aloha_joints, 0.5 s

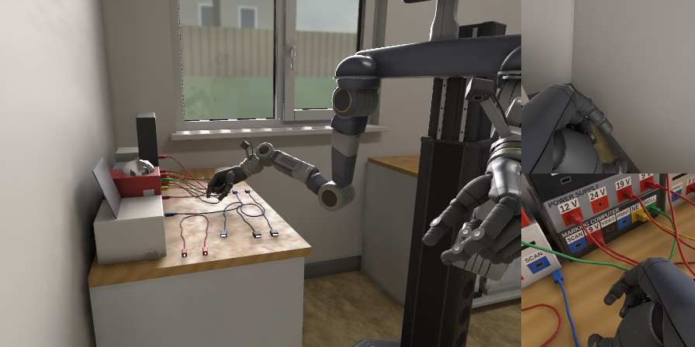R joints 92 14 -13 91 48 -69 6, 319 -600 808, 69 24 -68, 32 -95 -1, 23, tips 15 21 125, 15 73 126, 6 43 74, -10 40 66, -22 39 59. L joints -1 27 20 121 4 -91 47, 526 265 995, 56 -47 -68, -65 -76 -1, 18, tips 15 -24 124, 15 -71 125, 6 -43 74, -10 -40 66, -21 -39 60. Torso joints 522. Base. Camera 934 437 1175, -60 -76 -23, -79 62 0
[-0.016, 0.472, 0.347, 2.119, 0.078, -1.592, 0.817, 0.19, 0.015, -0.024, 0.124, 0.015, -0.071, 0.125, 0.006, -0.043, 0.074, -0.010, -0.040, 0.066, -0.021, -0.039, 0.060, 1.611, 0.247, -0.225, 1.581, 0.844, -1.201, 0.102, 0.23, 0.015, 0.021, 0.125, 0.015, 0.073, 0.126, 0.006, 0.043, 0.074, -0.010, 0.040, 0.066, -0.022, 0.039, 0.059, 0.522, 0.000, 0.000, 0.000]

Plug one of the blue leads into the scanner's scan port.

[-0.016, 0.472, 0.348, 2.118, 0.078, -1.592, 0.817, 0.19, 0.015, -0.024, 0.124, 0.015, -0.071, 0.125, 0.006, -0.044, 0.074, -0.010, -0.040, 0.065, -0.021, -0.039, 0.060, 1.570, 0.198, -0.240, 1.639, 0.760, -1.125, 0.208, 0.24, 0.015, 0.021, 0.125, 0.015, 0.073, 0.126, 0.006, 0.043, 0.075, -0.010, 0.040, 0.065, -0.021, 0.040, 0.059, 0.522, 0.000, 0.000, 0.000]
